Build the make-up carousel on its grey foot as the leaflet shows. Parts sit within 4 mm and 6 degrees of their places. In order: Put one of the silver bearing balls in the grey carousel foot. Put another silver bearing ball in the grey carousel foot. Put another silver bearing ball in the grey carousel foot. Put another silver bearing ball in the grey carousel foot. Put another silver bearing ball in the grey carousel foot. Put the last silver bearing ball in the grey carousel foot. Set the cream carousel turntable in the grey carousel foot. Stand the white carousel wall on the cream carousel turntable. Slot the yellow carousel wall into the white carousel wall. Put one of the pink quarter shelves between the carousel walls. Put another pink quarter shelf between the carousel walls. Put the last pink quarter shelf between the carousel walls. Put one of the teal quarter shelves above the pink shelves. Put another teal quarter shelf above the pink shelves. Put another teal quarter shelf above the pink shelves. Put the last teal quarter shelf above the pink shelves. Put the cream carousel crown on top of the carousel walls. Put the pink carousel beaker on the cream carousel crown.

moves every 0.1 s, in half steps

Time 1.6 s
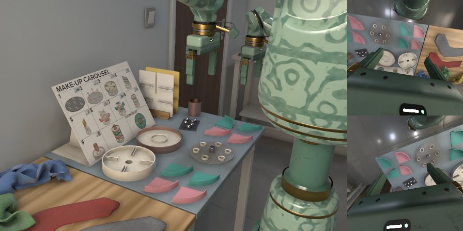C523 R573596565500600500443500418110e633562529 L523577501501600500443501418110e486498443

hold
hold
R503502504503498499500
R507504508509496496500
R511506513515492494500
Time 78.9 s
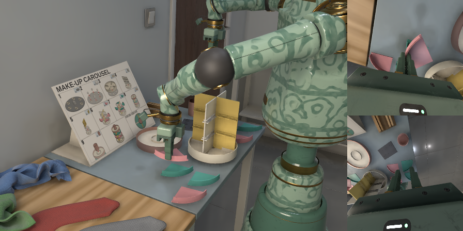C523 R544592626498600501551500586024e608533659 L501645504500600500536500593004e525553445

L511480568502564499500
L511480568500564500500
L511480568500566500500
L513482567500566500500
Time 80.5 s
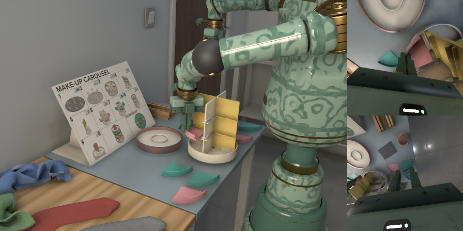C523 R544592626498600501552500586024e608533659 L515638537500600500597500525004e525553471

L509498506500498500500
L517498513502496499500
L521500511
L520502506
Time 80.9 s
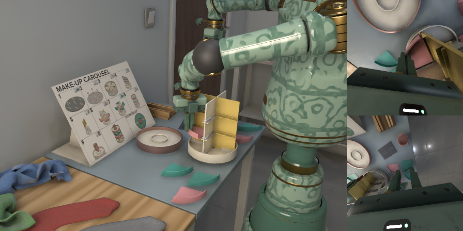C523 R544592626498600501552500586024e608533659 L518638539500600501596499527004e525553472

L519502505
L516500504
L511500503
L504500500
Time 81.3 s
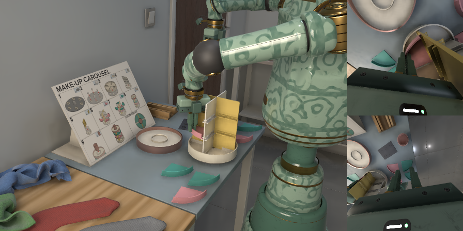C523 R544592626498600501552500586024e608533659 L521638540500600501596499527004e525554473

hold
hold
L500500500500500500514
hold
hold
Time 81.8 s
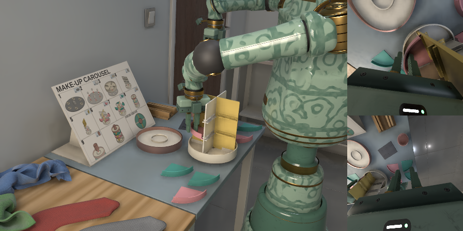C523 R544592626498600501552500586024e608533659 L521638540500600501596499527018e525554473

L502498499
L502494499
L499474498
L491456496
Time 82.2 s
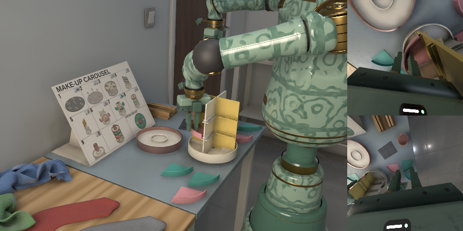C523 R544592626498600501552500586024e608533659 L521636540500600501596499527018e525552473

L467456492
L449466486
L448456485
L462438488
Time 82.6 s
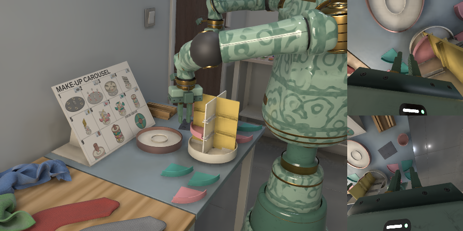C523 R544592626498600501552500586024e608533659 L512627537501600501596499526018e523547469

L481416495
L495402499
L502398499498498501500e493428492
L502404499e497430495
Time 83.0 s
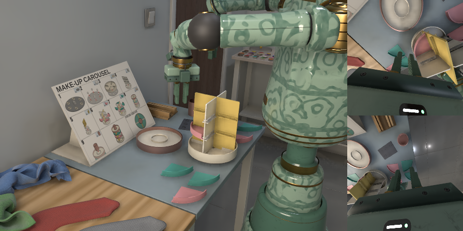C523 R544592626498600501552500586024e608533659 L509607537500600501596500527018e521534467

L502424499e500446496
L500446500e501464495
L500470500
hold
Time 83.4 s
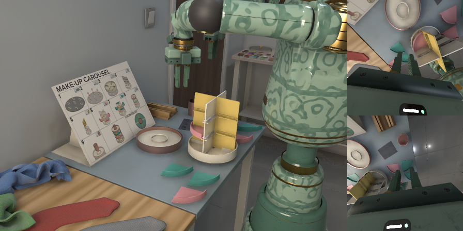C523 R544592626498600501552500586024e608533659 L509595537500600501596500527018e521525466

hold
hold
B499501496
B494502484
B488503467
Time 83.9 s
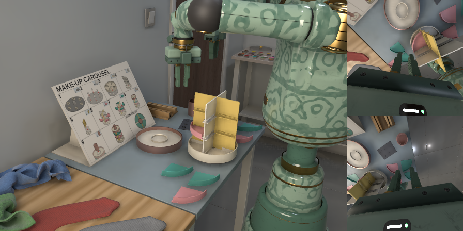C523 R546592627499600501553500585024e612533658 L510595538500600500597500525018e521525467

B482505451
B478507440
L504498499 B476508434
B477508435
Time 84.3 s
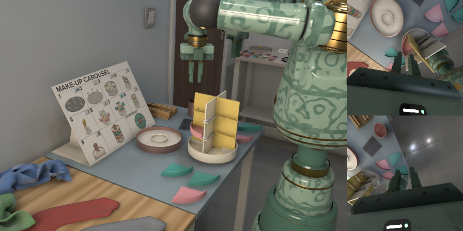C523 R574592634499600501567500575024e644533653 L524595552500600500600500509018e522525480

B479507441
B482506452
B487504466
B494502484
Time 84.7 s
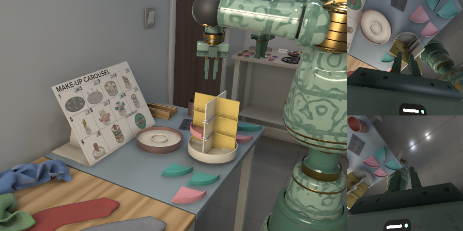C523 R599592634499600502577500564024e670533644 L537594561500600500600500494018e524525491

hold
hold
hold
hold
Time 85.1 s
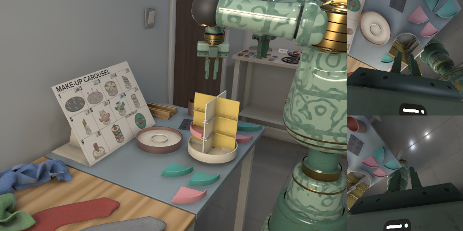C523 R599592635499600502577500564024e671533644 L537595562500600500600500493018e524525491

hold
hold
hold
L495500468500484500503
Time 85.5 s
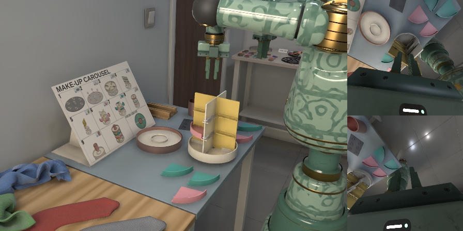C523 R600592635499600502577500563024e671533644 L537595562500600500600500493018e525525491

L489498432500466500500
L483498404500452500500
L480504388500444500500
L478512384500440500500
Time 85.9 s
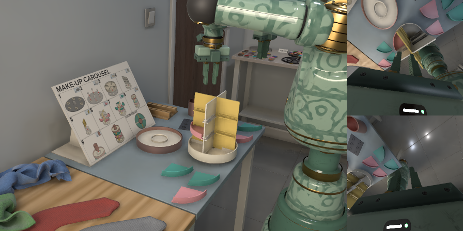C523 R600592634499600502577500563024e671533643 L533595543499600501597500525021e520522474

L480522386498440499500
L481536390498440499500e497502399
L483550394498440499500e503512407
L483564401498440499500e507526413
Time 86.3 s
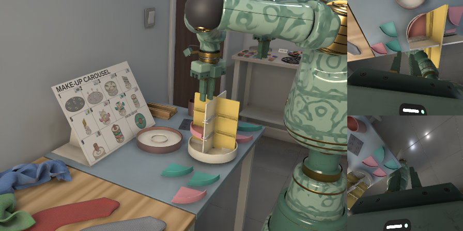C523 R600592634499600502577500563024e671533643 L529603520500600501576500565021e518523452

L483572409500440500500e511536424
L487582415500440500500
L486582419500442500500
L486584419498442499500
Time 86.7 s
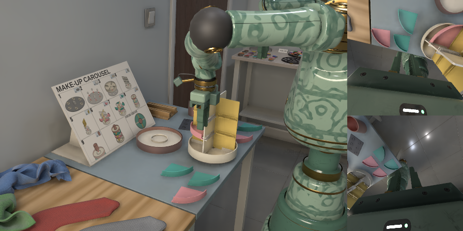C523 R600592634499600502577500563024e671533644 L525620501500600501541499591021e521532436

L486584419500440500500
L485584421499440502500
L486582419499442502500
L485582421500442500500
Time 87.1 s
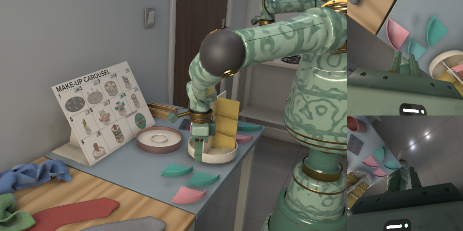C523 R600592634499600502577500563024e671533643 L522638484500600500497500600021e527541425

L485580423500444500500
L486564437499454502500e525534469
L491544454499468502500
L496524476502482501500
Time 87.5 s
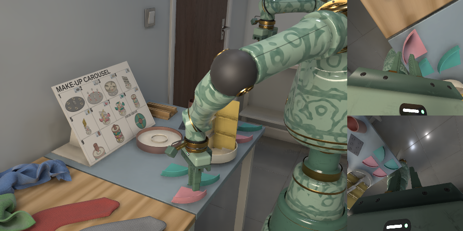C523 R600592634499600502577500563024e671533644 L519652470500600500463500593021e532548418

hold
hold
L500498500
L500502500
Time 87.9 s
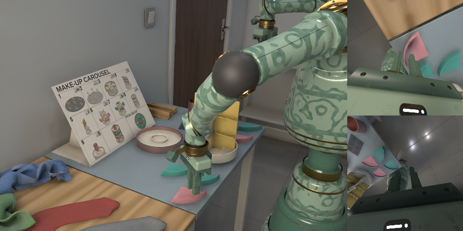C523 R600592634499600502577500563024e671533644 L519654469500600501461499592021e532548418

L500518500
L500536500497502500500
L498538499
L498528499
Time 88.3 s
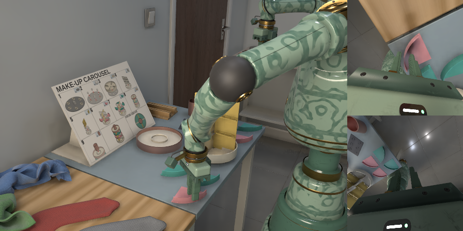C523 R600592634499600502577500563024e671533644 L518660469500600499461501592021e531552421

L500514500
L501504498500500500479
hold
hold
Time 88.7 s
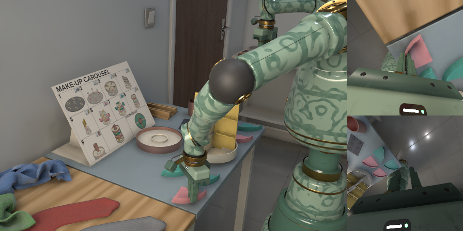C523 R600592634499600502577500563024e671533644 L518662469500600499461501592004e531553422

hold
L500496500
L500474500
L505452504
L516442518500502500500
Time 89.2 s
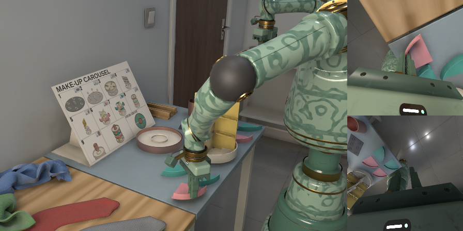C523 R600592634499600502577500563024e671533644 L519656469500600499462500592004e532550419

L533446539500504500500
L549454563500506500500
L564462580500508500500
L572466586501510498500e469504560
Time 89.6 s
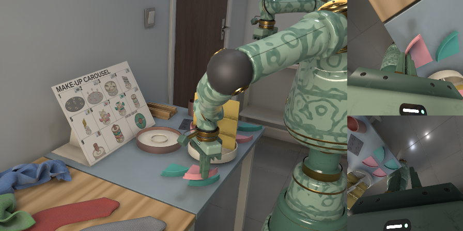C523 R600592634499600502577500563024e671533644 L529646481499600499465500594004e529548423

L572466586501510498500
L572466586498510499500
L569468587498510499500
L554474585
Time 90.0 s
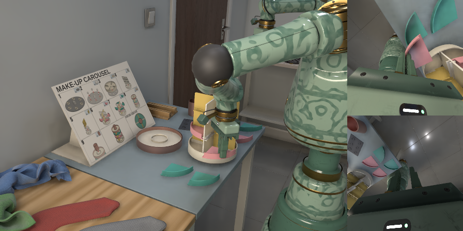C523 R600592634499600502577500563024e671533644 L544639500500600499473501596004e522550441

L537482581501504498500
L517494571
L500502557502502501500
L496502533
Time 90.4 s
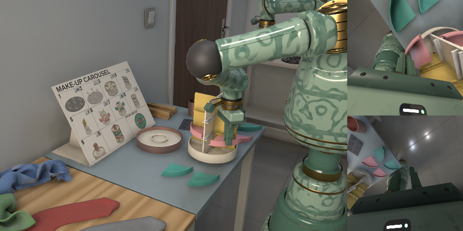C523 R600592635499600502577500564024e671533644 L549637516500600499475501597004e520551457

hold
hold
hold
hold
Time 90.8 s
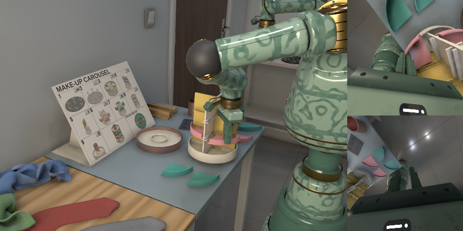C523 R600592634499600502577500563024e671533644 L549637517500600500475500597004e520551458

L495500509
L491500521
L492500522501502498500
L493500518
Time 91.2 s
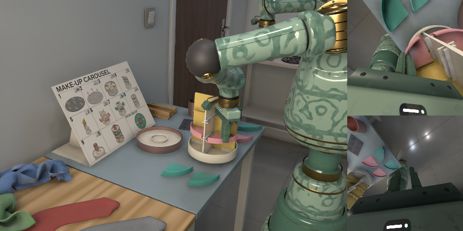C523 R600592635499600502577500563024e671533644 L547637521500600500475500597004e520551460

L496502515
L497502513
L497500513
L496500515
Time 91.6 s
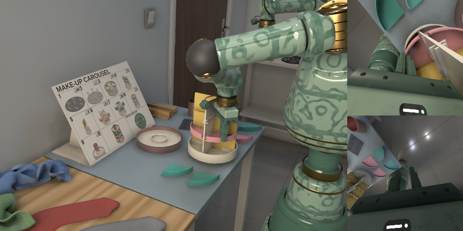C523 R600592634499600502577500563024e671533644 L546638524501600500476500597004e521552463

hold
hold
hold
L500500500500500500514
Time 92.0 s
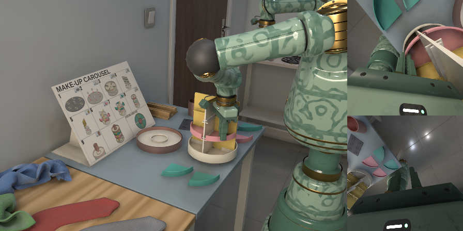C523 R600592634499600502577500563024e671533644 L546638525501600500476500597004e521552464

hold
hold
hold
R492510491500510500496 L501486498
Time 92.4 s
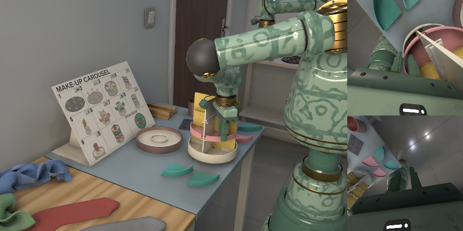C523 R599592634499600502578500563024e671533644 L546638525501600500476500597018e521552464

R477528474500528500500 L501464496
R463546460500548500500 L506454477
R452558448500560500500 L512462448
R447566442500568500500 L508468427
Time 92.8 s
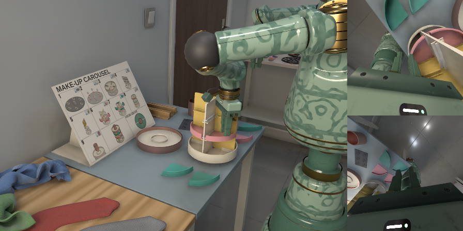C523 R591603625500600501595499531020e662544645 L548629518500600501476499597018e519546458

R445568437502570501500 L493464420
R445566437500570503500 L476456419
R445566440499570502500 L460450416
R447568442499570502500 L450444413
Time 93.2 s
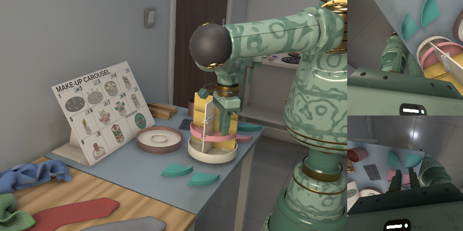C523 R579618613501600501598499479020e646559642 L541619500500600501476499597018e521539438

R447568442502570501500 L447442410
R447566439502570501500 L448444409
R447566439499570502500 L445444409
R447566442499570502500 L447442410500500500500
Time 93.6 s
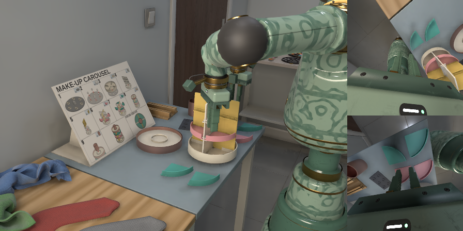C523 R567633600501600500574499433020e631571634 L529607480500600501476499597018e533531413

R447568442500570503500 L447442410
R447568442500570503500 L447444410
R447566442500570503500 L444444411
R455558448499562502500 L451450421
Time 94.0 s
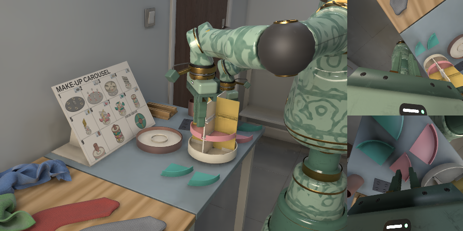C523 R555647587501600500532500405020e619581622 L518595461500600501475499597018e548530397

R463546460499548502500 L461462437
R476528475500530503500 L476476460
R492512491500514503500 L491488482
R500502500
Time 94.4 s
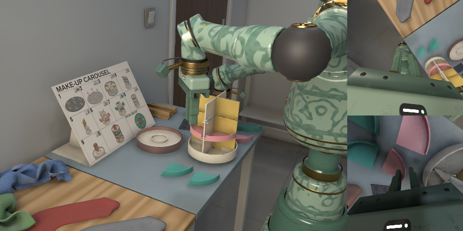C523 R551653583500600500513500401020e614585615 L513591454500600501476500597018e554531394

L500498500
R500500500500500500500
R500500500
hold
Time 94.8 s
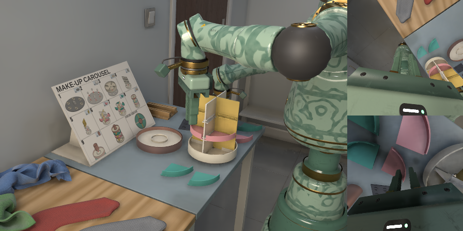C523 R551653583500600500513500401020e614586615 L513591454500600500476500597018e554530394

R502510501
R504530501
R506542499
R503538500
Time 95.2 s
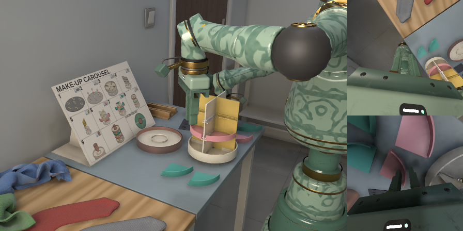C523 R552659583500600500514500401020e615587613 L513591454500600500476500597018e553530394

R503524500
R503510500
R500502500500500500480
hold
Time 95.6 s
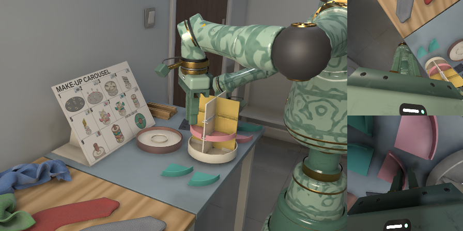C523 R552662583500600500514500401004e615588612 L513591454500600500476500597018e553530394

hold
R500498500
R500484500
R500460500
